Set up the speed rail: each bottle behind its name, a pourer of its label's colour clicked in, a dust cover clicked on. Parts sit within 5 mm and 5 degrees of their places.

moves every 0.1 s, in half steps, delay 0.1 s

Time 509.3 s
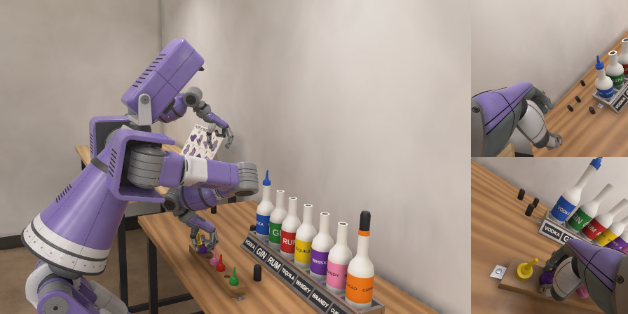C513 R476667609500600500598500520021t515527624i524563626m506563625r490541563e509591567 L486587682500600500402500479052t515487625i524420625m506420626r490460566e395569690

Rr500500497
R500498500 L501502498t500502500i500498500m500498500
R500488500r500501497 L502508487500502500500
R500474500 L502516474500504500500
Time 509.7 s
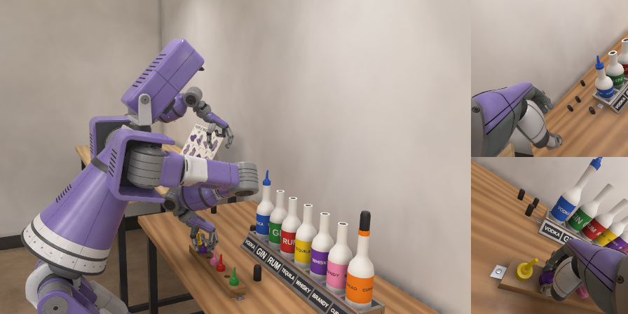C513 R476667609500600500598500520021t515527624i525562626m505563625r490541559e509590567 L486587682500600500402500479053t515487625i524419625m506419626r490460566e395569690

R500464500 L503526457500508500500
R501460498r500501498 L505532444500510500500
R510458494 L507542426500514500500
R522458486 L509550413498516499500
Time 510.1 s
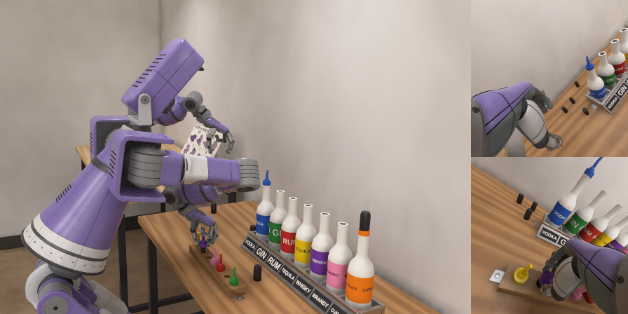C513 R476660609500600500598500520021t514527624i525562626m505563625r490542557e510587566 L487592674500600500401500484055t515488625i524418625m506418626r490460566e396570690

R536460480500502500500 L509554409498516499500
R548458474 L507556408500516500500
R560450467500502500500 L507556408500516500500
R571442459500504500500 L506554410500516500500e545516500
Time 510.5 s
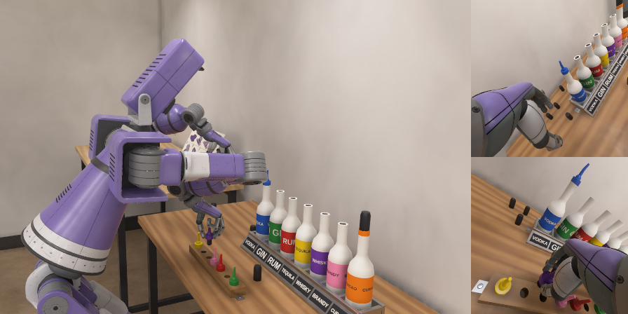C513 R483651605500600500598500519021t514527624i525562626m505563625r490542556e516579559 L489603655500600500400500495056t515488625i524418625m506418626r490460566e401573691

R577436455 L506554405500518500500
R576438454 L505554407500518500500
R576438457t504527491i496484494m500489495r500501500 L505556407497516501500
R576440457 L507556408497516501500
